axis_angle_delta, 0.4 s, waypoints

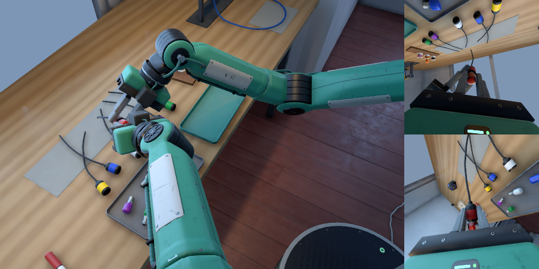R 796 20 1006, 48 58 -66, -65 -27 -71, 25. L 769 42 1021, 74 -44 -51, 63 73 27, 21. Camera 457 411 1578, 20 -57 -80, -95 -33 0

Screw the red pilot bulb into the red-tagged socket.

right position: 0.0 0.0 0.0; rotation: -0.46 -0.31 0.83 1.0; gripper: 1.3
left rotation: 0.72 -0.47 -0.51 5.9; gripper: 1.6
